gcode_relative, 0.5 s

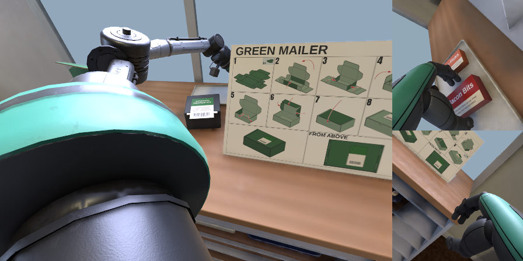R 412 -218 97, 20 27 -94, 54 77 33, 31, tips 15 24 125, 24 70 125, 6 70 125, -10 40 66, -21 39 60. L 535 589 32, 18 20 -96, -75 67 0, 70, tips 15 -4 124, 24 -89 126, 6 -89 125, -9 -40 66, -21 -39 59. Base. Head 62 38. Camera 100 76 423, 28 70 -66, 88 -47 -12

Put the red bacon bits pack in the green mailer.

T1 G91 G1 X0.0 Y0.0 Z0.0 A0.0 B0.0 C0.0 S31.2
T2 G91 G1 X0.8 Y0.3 Z-8.9 A0.0 B0.0 C0.0 S64.4
T2 M100 (thumb) -0.1 -3.4 0.0
T2 M100 (index) 0.0 3.2 0.0
T2 M100 (middle) -0.1 4.2 -0.8
